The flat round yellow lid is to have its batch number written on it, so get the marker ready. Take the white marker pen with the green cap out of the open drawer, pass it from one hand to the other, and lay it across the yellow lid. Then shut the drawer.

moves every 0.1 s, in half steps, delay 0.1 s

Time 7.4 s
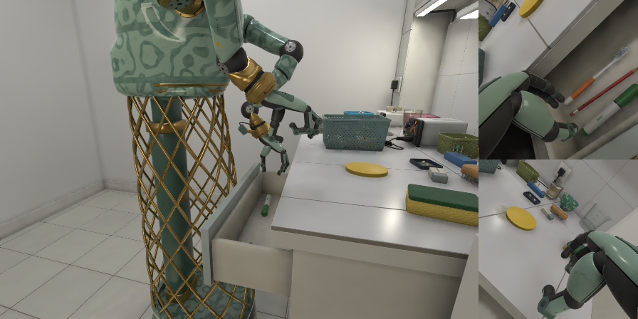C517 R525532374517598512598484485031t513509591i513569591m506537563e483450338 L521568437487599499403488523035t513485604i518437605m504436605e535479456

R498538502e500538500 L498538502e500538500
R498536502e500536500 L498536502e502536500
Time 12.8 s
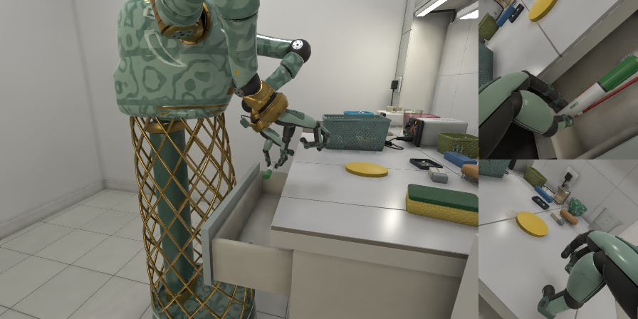C517 R533538383521596516597480488031t513509591i513569591m506537563e491461342 L523559437487599498402487518010t513473604i518451605m506450605e542475456

R542472549505494493500 L577436477502484508500e510410543
R539474545503496493500 L588450471502486508500m502511494
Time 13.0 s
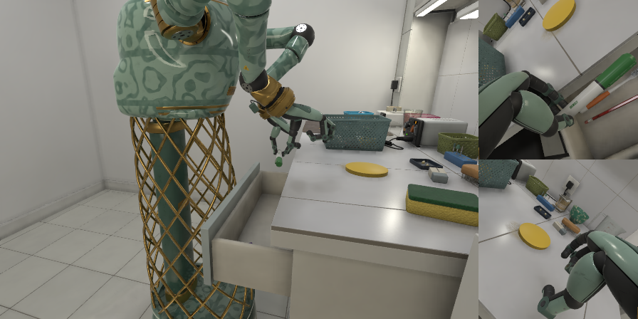C517 R537536387522596517597479490031t513509591i513569591m506537563e495460345 L527552436485599498402485515010t513473604i518451605m503451605e544464461

R532478541503496493500 L588462471499488506500
R528484537 L581472474497488505500
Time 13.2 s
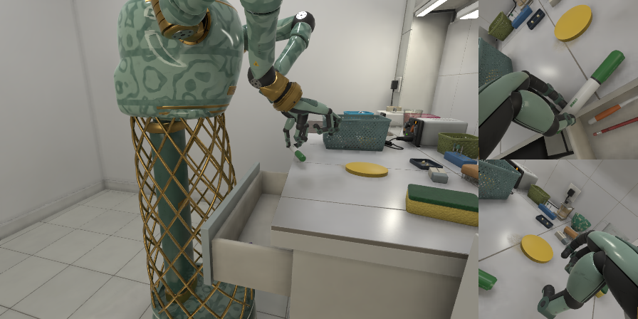C517 R542533392524595519597477491031t513509591i513569591m506537563e499458348 L536545433481598498402482508009t516474604i518451605m501453604e544456465

R524488532501498496500 L567478479499490504500
R519488527 L552484484500492502500t502463478i498525486m502509495
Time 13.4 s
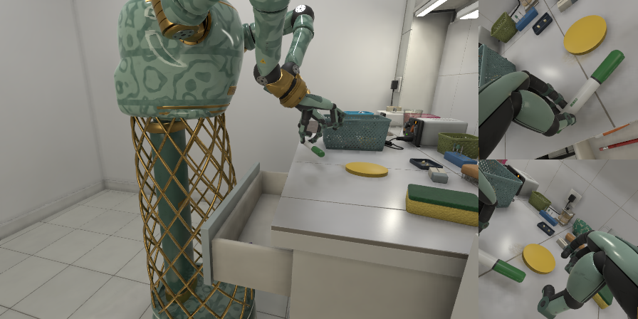C517 R546530397526594520597475493031t513509591i513569591m506537563e503457351 L548541429478598496402479503009t517473604i518451605m502453604e544452467

R509492517502498498500 L529492490
hold
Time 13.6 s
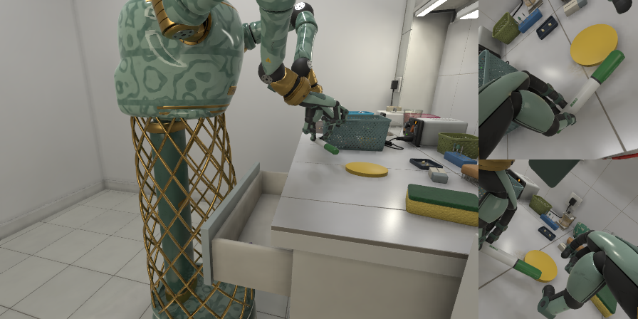C517 R549529400527594521596474493031t513509591i513569591m506537563e505457353 L554539427477597496403477500009t516473604i518451605m502453604e544451467

L498500502498500500500
L496500503t501463479i498525486m502510495
